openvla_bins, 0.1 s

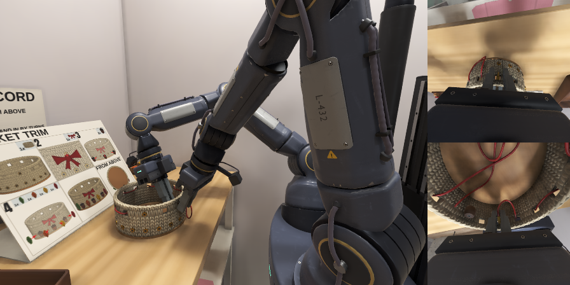R -125 163 593, 38 93 0, 43 -18 89, 7. L -77 166 571, -39 85 36, -43 17 -88, 19. Base. Camera 347, 1 -98 -20

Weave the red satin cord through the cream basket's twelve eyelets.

129 129 128 128 128 128 0 128 128 128 128 126 127 0 128 128 128
